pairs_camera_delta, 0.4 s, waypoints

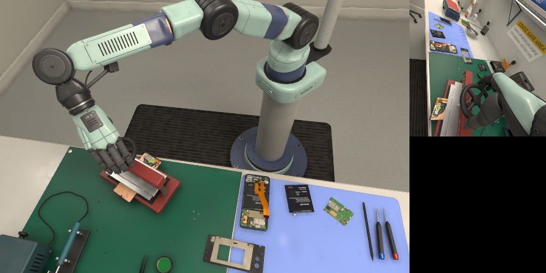R -217 36 666, 9 55 83, 57 65 -50, 89, tips 16 -5 124, 21 99 125, 4 100 125, -12 98 122, -28 97 106. Camera 742, -9 -54 -83

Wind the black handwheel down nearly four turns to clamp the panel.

position x=+0 y=+3 z=+1 rotation rx=+3.3 ry=+19.1 rz=+28.8 grip=-18 thumb thumb_x=+1 thumb_y=+24 thumb_z=+3 index index_x=-1 index_y=-15 index_z=+2 middle middle_x=+0 middle_y=-7 middle_z=+1 ring ring_x=+0 ring_y=-5 ring_z=+0 little little_x=+0 little_y=-3 little_z=+2
